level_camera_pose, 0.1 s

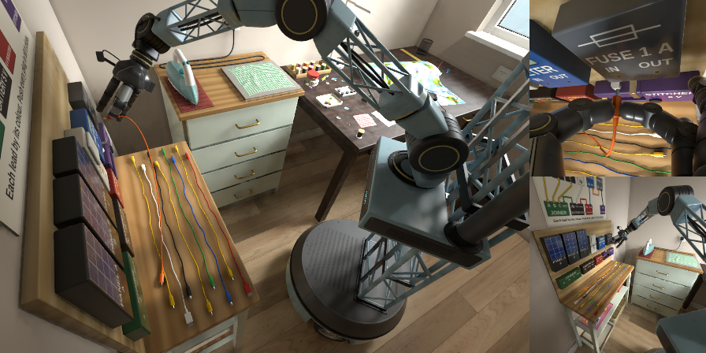R -415 512 655, -44 66 -61, -45 43 78, 4, tips 0 -16 158, 30 94 177, 0 12 161, -30 94 177. Base. Camera 1519, 8 75 66, 99 -10 0
R396628414456566439455543578004t500500500i500500500m500500500r500500500 B500500500

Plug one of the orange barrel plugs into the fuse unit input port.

R393629412460568439455543578000t500507495i500499500m500490494r500499500
